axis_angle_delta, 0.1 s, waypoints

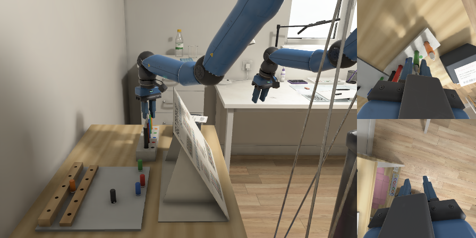R 657 81 937, 30 9 -95, 43 -90 5, 34. L 469 578 921, 0 0 -100, 58 -81 0, 23. Base. Camera -696 461 1345, 94 0 -35, 0 -100 1

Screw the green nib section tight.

right position: 0.0 0.0 0.0
left position: 0.0 0.0 0.0; rotation: 0.00 0.00 1.00 28.5
base: 0.0 0.0 0.0
